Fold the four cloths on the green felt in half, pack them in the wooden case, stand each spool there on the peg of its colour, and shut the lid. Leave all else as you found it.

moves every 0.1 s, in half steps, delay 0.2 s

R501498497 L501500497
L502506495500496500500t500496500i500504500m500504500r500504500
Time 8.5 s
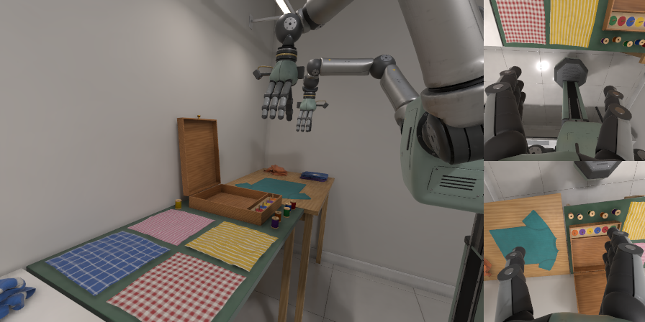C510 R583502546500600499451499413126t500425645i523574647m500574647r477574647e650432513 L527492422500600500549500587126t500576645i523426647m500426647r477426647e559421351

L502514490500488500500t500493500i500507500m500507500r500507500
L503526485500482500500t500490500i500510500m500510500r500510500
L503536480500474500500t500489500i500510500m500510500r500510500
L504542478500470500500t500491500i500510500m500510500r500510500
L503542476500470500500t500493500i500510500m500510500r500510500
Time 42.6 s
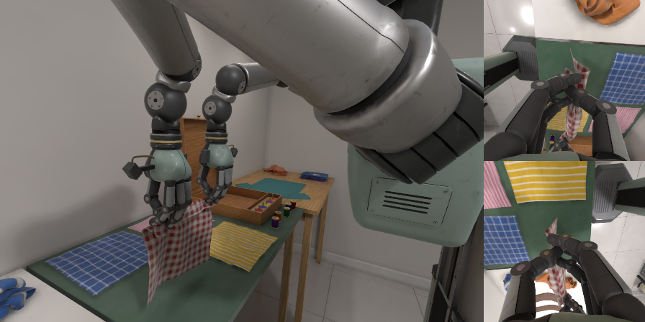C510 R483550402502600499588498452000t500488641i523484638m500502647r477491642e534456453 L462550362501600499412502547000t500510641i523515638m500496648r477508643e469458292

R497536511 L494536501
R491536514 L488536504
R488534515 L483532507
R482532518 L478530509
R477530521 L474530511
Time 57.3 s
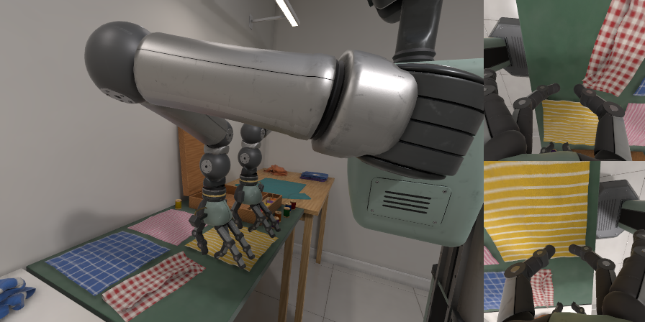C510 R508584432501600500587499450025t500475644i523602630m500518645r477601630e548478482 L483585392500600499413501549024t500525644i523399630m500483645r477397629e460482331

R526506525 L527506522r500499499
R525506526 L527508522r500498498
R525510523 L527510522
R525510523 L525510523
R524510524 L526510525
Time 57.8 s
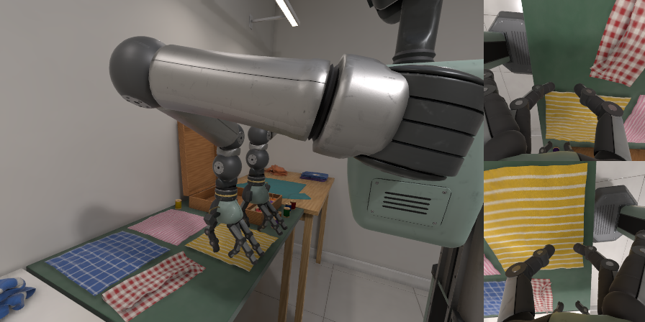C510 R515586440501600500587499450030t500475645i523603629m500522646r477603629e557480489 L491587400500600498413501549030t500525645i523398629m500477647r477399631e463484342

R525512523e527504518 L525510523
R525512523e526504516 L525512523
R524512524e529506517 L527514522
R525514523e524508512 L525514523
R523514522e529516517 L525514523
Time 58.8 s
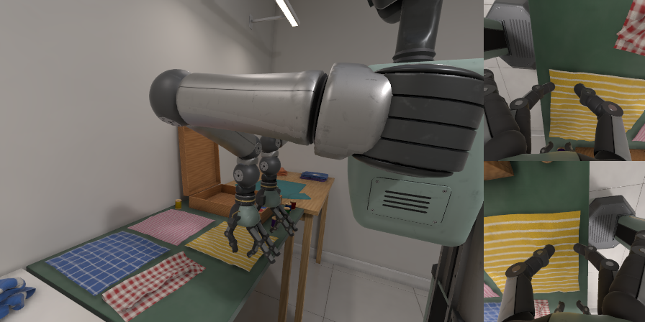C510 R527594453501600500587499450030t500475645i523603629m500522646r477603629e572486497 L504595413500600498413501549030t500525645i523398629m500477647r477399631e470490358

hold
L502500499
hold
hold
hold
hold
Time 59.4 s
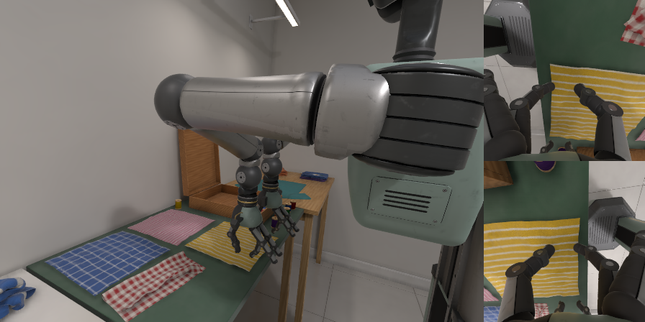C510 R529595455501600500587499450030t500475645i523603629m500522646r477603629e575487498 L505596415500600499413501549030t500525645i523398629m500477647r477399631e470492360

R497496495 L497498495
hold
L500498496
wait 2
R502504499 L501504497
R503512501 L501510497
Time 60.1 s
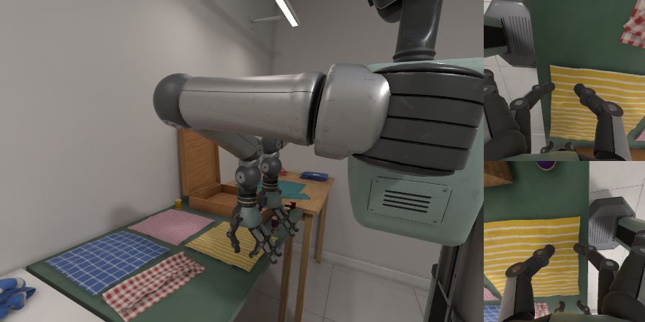C510 R528594454501600500587499450030t500475645i523603629m500522646r477603629e574487498 L505596414500600499413501549030t500525645i523398629m500477647r477399631e470491359

R504518500 L502518499
R505520502 L503522501
R505522502 L502522499499500498500
R505522502 L502522499
R504520503 L502520499
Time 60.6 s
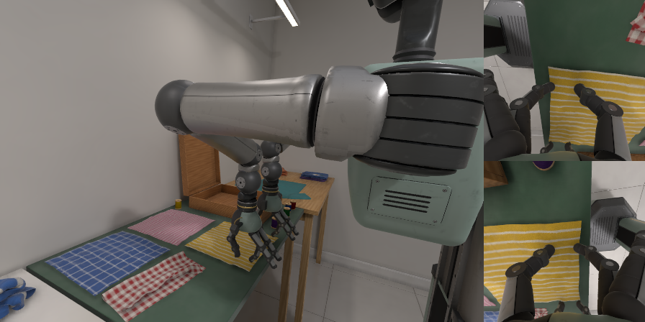C510 R529599455501600500587499450030t500475645i523603629m500522646r477603629e574489498 L505600415501600499413501549030t500525645i523398629m500477647r477399631e471494360

R505518502e506520503 L502516499
R503512501e509524504 L502510499
R502508499e509520504 L502510499
hold
hold
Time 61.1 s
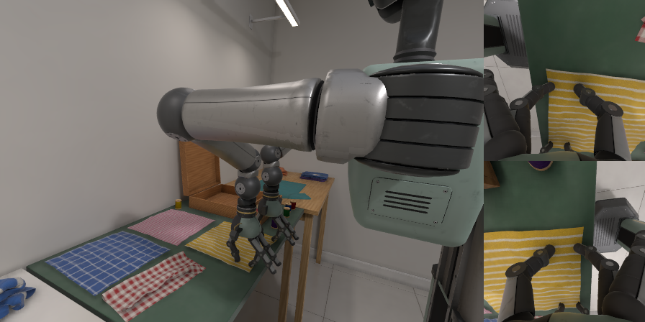C510 R529603456501600500587499450029t500476645i523603629m500522646r477603629e575494499 L505604415501600499413501549030t500524645i523398629m500477647r477399631e471497361

hold
Rt500503500m500497500 Lt500498501m500504500r500498498
Rt500504500m500496500 Lt500496501m500505500
hold
Rt500499500m500496500 Lt500501500m500506500
Rm500496500 Lm500506500
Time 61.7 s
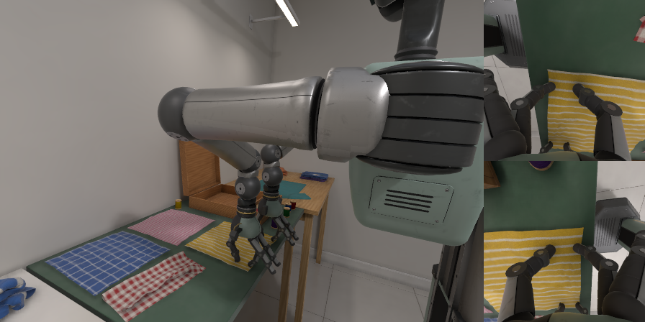C510 R529603456500600500587500450027t500477645i523603629m500521646r477603629e576495499 L505604415500600499413500549026t500522645i523398629m500479647r477400631e471497361

Rm500496500 Lm500506500
Rm500496500 Lm500506500
Rt500499500m500496500 Lm500506499
Rm500496500 Lt500495499m500510497r500498498
Rm500496500 Lt500482493i500505504m500527486r500501500
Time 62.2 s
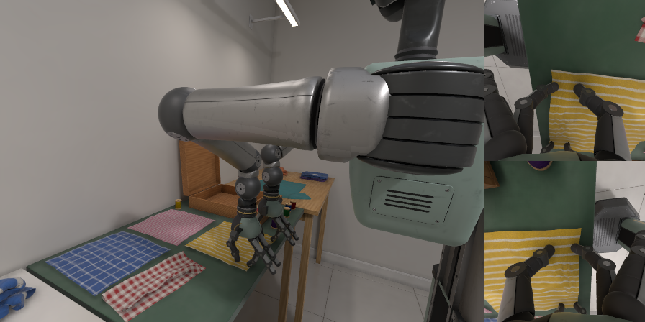C510 R530603456500600500587500450025t500475644i523603629m500518646r477603629e576495499 L505604415500600499413501549023t500524645i523398629m500484647r477400631e471497361

Rt500504499i500499501m500492497 Lt500471487i500506505m500539474r500504503
Rt500517495i500496504m500474488r500495504 Lt500469485i500506505m500535473r500506504
Rt500529488i500494505m500461475r500494505 Li500506505m500529479r500505504
R505504497t500530485i500494505m500464474r500494505 Li500506505r500503502
Rt500525487i500494505m500474481r500494505 Li500507505m500530478
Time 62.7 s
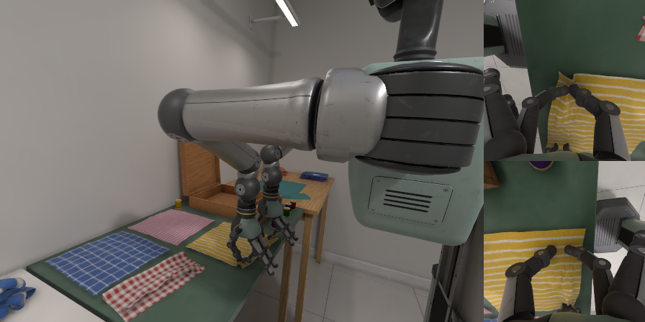C510 R529604456501600500587499450001t500482642i523601631m500501640r477600631e576495499 L505605415501600499413501549000t500515642i523403634m500500640r477408638e471498361

Rt500495504i500505496m500512509r500505496 Li500507504r500501500
Rt500497504m500510509 Lt500473486i500506504r500503502
R503500496500500500500t500498503m500508507 Li500507504r500505503
Rt500500502m500501503 Li500507504r500505503
Rt500501501m500498501 Lt500473485i500504502r500503501
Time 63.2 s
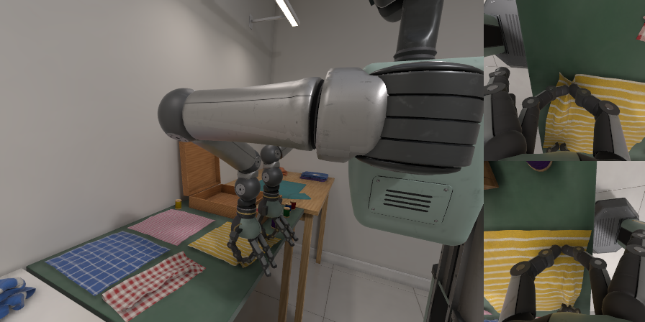C510 R530604456501600500587499450001t500486643i523601630m500505645r477601630e576495499 L505605415501600499413501549000t500515642i523414641m500500640r477413641e471498361

R501500497500500500500t500502501m500497501 L501500497500500500500i500503501m500531477r500502501
R499500498t500503501m500496501 Li500502501r500503501
L501500497i500503501r500504502
Rt500504500m500499500 Li500503501
Rt500505500 Lr500503501
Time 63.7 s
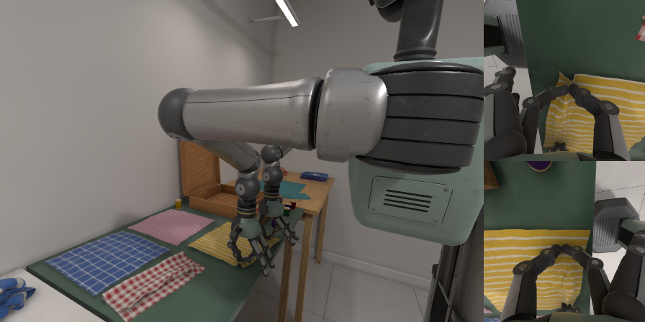C510 R530603456500600500587499450000t500487645i523602630m500502647r477602630e576495499 L505604415500600499413501549000t500515642i523419644m500500640r477418643e471497361

R499500498t500503500m500507499 Lt500474486m500529478
R501496497t500498500m500512499 L501502497t500485493i500492496m500515491r500493496
R503492496t500493500m500514499 L501504497t500503500i500483491m500488503r500483490
R501488497t500489500m500512500 Lt500514502i500482489m500472506r500482489
R499486498t500488500m500510501 L502502495t500516503i500486490m500469507r500487491
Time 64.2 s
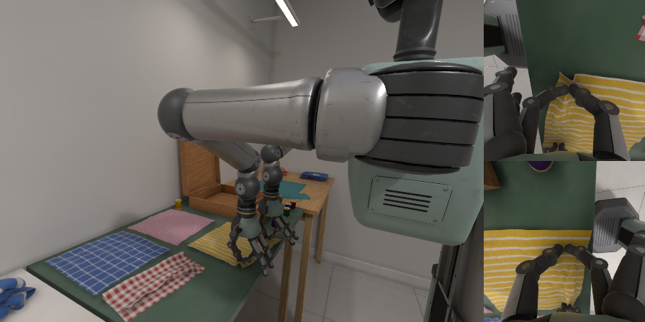C510 R530603456501600500587499450004t500489645i523602630m500510646r477602630e576495499 L505604415501600499413501549000t500515643i523418643m500500640r477417643e471497361

R499488498t500488500m500510501 L502502495t500518503i500494495r500490492
R501490497t500488500m500511500 L503502496t500516503i500495496
R501490497t500488500m500511500 L503504496t500516502m500491501
R499492498t500488500m500512500 Lt500515502m500492501
R499494498t500488500m500512500 L500504496t500514502i500496496m500492501
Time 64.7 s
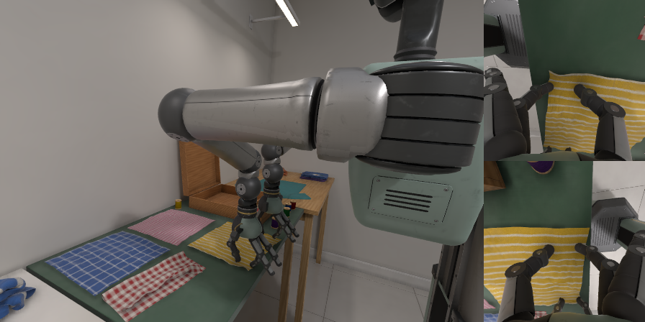C510 R530600456500600500587499450036t500473645i523602630m500526647r477602630e577493499 L506604415501600499413501549034t500525643i523403634m500474646r477398630e471497361

R500494500t500488500m500512500 Lt500512502i500496496m500496501
Rt500487500m500512500 Lt500497500i500498498m500509498r500501501
R501496497t500487500m500512500 Lt500485497i500500499m500524493r500505505
Rt500487500m500512500 Lt500474492i500502502m500537485r500506505
Rt500487499m500511499 L503500496t500500501i500501500m500494502r500501501
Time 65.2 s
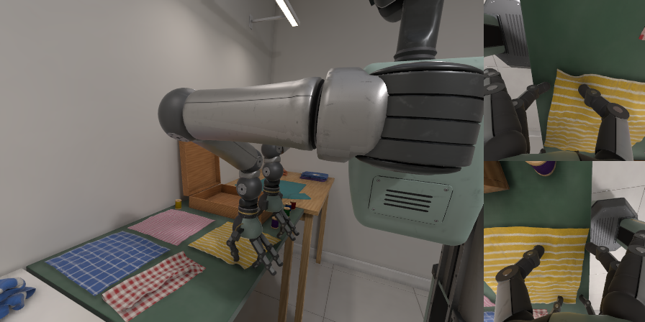C510 R530599456501600500587500450071t500456646i523602630m500544647r477602630e577493500 L506604415500600499413501549041t500531644i523401633m500473646r477398629e471497361

Rt500487499m500511499 L503488496t500509503i500496497r500496497
Rt500487500m500511500 L501474497t500513504i500494495
Rt500487500m500512500 L501472497i500494495m500491502
Rm500512500 L501476497
Rt500490500m500510500 L501486497
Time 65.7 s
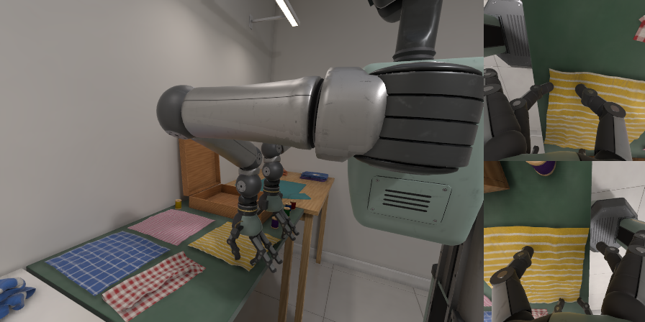C510 R530599456501600500587499450111t500435645i523602630m500564647r477602630e577492500 L506601415501600499413501549038t500528645i523398630m500473646r477399630e471495361

Lr500498498
Rt500494500
hold
hold
Ri500495504r500495504
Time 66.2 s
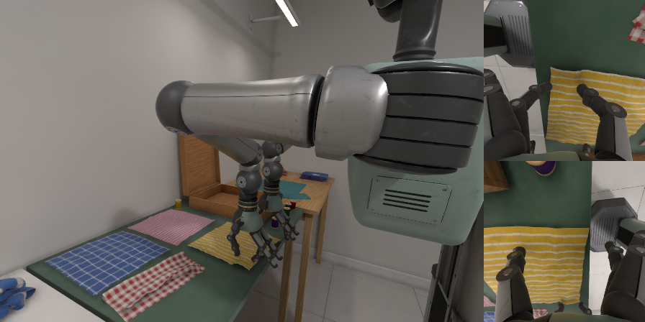C510 R530599456501600500587499450126t500425645i523602630m500574647r477602630e577492500 L506599415501600499413501549039t500529645i523398630m500473646r477399631e471494360

Ri500487510r500486511
Ri500478514r500478514
Ri500478513r500478513
Ri500484508r500484508
hold
hold
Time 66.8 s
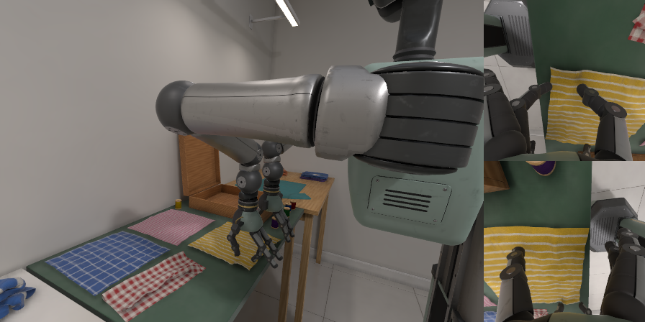C510 R530599456501600500587499450126t500424645i523582643m500574647r477582643e577493500 L506599415501600499413501549039t500529645i523398630m500473646r477399631e471494360

hold
Rr500499500 Lt500501500m500499500r500498498
Lt500509503i500505504m500490503r500503502
Lt500525505i500514510m500480503r500511508
Lt500536502i500519512m500464501r500519512
Lt500538497i500520511m500465498r500516509
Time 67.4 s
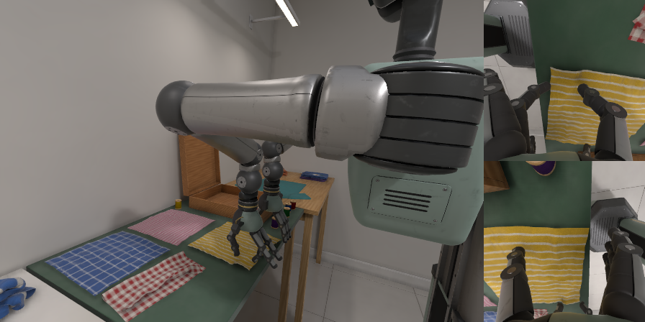C510 R530599456501600500587499450126t500424645i523575647m500574647r477574647e577493500 L506599415501600499413501549057t500538648i523405636m500463649r477405636e471494360

Li500512505m500477497r500513505
Li500505501m500487497r500506501
Lt500507498
Lt500503499
Rt500503500i500497500m500498500r500498500 Lt500499500i500502500m500502500r500501500
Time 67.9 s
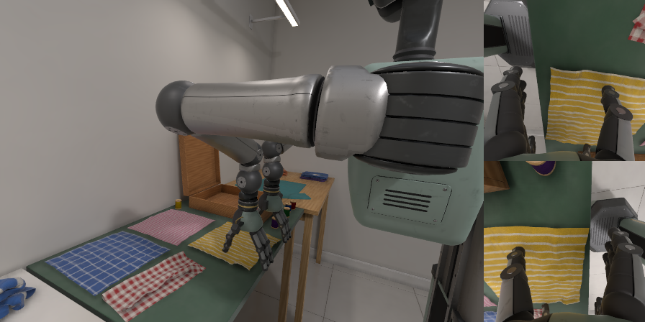C510 R530599456501600500587499450126t500424645i523575647m500574647r477574647e577493500 L506599415501600499413501549126t500574645i523427647m500428647r477427647e471494360

Rt500506500i500493500m500494500r500494500 Lt500494500i500506500m500507500r500505500
R500500496t500509499i500491500m500491500r500491500 Lt500491500i500509500m500510500r500509500
R502500495t500510499i500490500m500490500r500490500 L500498500500502500500t500490499i500510499m500510499r500510499
R502500495500502500500t500509499i500490499m500490499r500490499 L500500500t500491499i500510499m500510499r500510499
Rt500508500i500490500m500490500r500490500 L502500499t500492500i500510500m500510500r500510500
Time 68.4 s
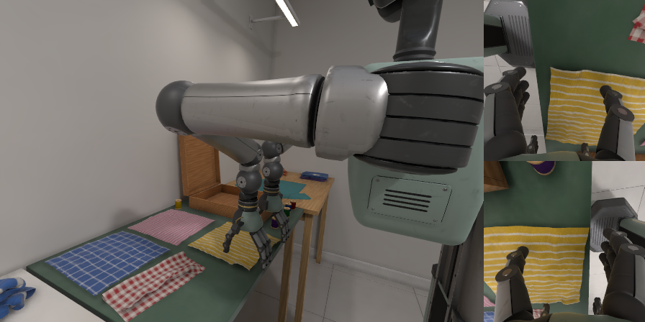C510 R530599456501600500587499450116t500432646i523566647m500566647r477566647e577493500 L506599415501600499413501549114t500568646i523434647m500436647r477434647e471494360

R501500497t500506500i500490500m500490500r500490500 L502500499502502499500t500494500i500510500m500510500r500510500
R503500496t500506500i500489500m500489500r500489500 L502500499t500494500i500511500m500511500r500511500
R502500495500502500500t500507500i500489500m500488500r500489500 Lt500493500i500511500m500512500r500512500
Rt500508500i500489500m500488500r500489500 L502500499501502502500t500492500i500511500m500512500r500512500
R500500496t500509499i500489500m500489500r500489500 Lt500491499i500511500m500512500r500512500
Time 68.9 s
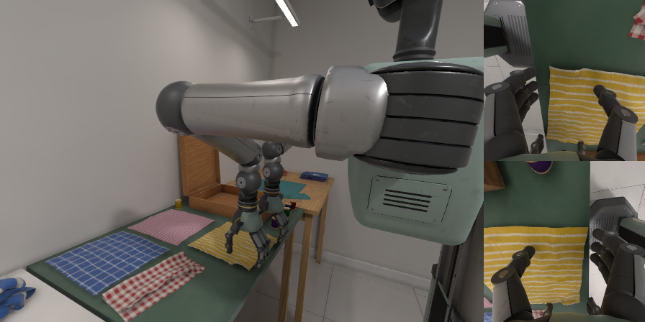C510 R530599455501600500586499449090t500442646i523550647m500550647r477550647e577493500 L506600415501600499414501550088t500557645i523450647m500452646r477450646e471495360

Rt500509499i500488500m500489500r500489500 L502500499500502500500t500491499i500512500m500511500r500511500
R503500496502502499500t500509500i500488500m500489500r500488500 L500500500t500490500i500512500m500511500r500511500
R502500495t500510500i500489500m500489500r500489500 Lt500490500i500511500m500505500r500511500
R502500495500502500500t500510500i500495500m500495500r500495500 L502500499500502500500t500490500i500505500m500505500r500505500
Rt500510500i500496500m500496500r500496500 Lt500490500i500504500m500504500r500504500
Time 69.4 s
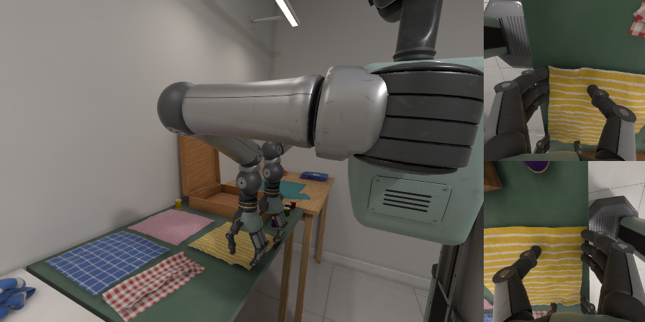C510 R530600455501600500585499448062t500454645i523533647m500533647r477533647e576493499 L506600416501600499414501552060t500546645i523467647m500468646r477467647e471495361

R503498496t500511500 L502500499t500489500
R502500495t500504500i500499500m500499500 L502500499500502500500t500498500m500501500
R502500495500502500500t500510498i500493499m500493499r500493499 L502500499t500489498i500507499m500507499r500507499
R500500496t500502500i500499500m500499500r500499500 L502500499t500498500i500501500m500501500r500501500
R500500496t500504500 L502500499503502501500t500495500
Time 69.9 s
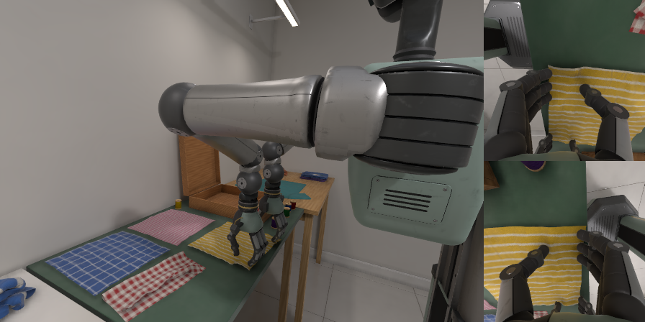C510 R530600454501600500585499447044t500466645i523528647m500528647r477528647e576494499 L506600416501600499415501553044t500534645i523473647m500473646r477472647e472495361

R502500495 Li500497500m500497500
R502500495501502502500t500502500 L500500500m500498500
L500500500500502500500t500499500i500499500
R503500496500502500500t500501500 L502500499
hold
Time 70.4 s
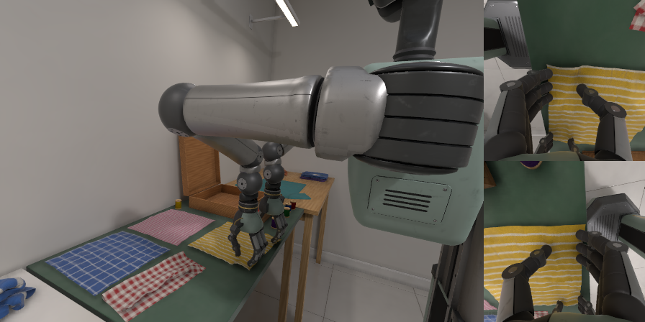C510 R530601454500600500584500446039t500470645i523526647m500527647r477526647e576494499 L506601417500600500416500554038t500529645i523473647m500473646r477474647e472495362

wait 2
R501500497 L500500500
R501502497 L502504499
R501504497 L501506497
R501504497 L501506497
R501504497 L501504497
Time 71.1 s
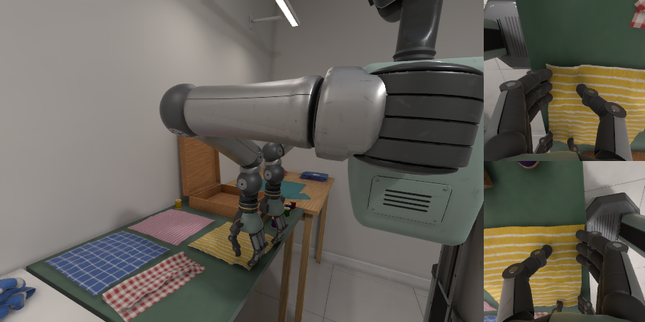C510 R531601453500600500584499445038t500471645i523527647m500527647r477527647e576495499 L507601417501600500416501555038t500529645i523473647m500473646r477474647e472495362

R501506497 L501506497
R501506497 L501506497
R501504497 L501506497
R501504497 L501504497
R501506497 L501506497
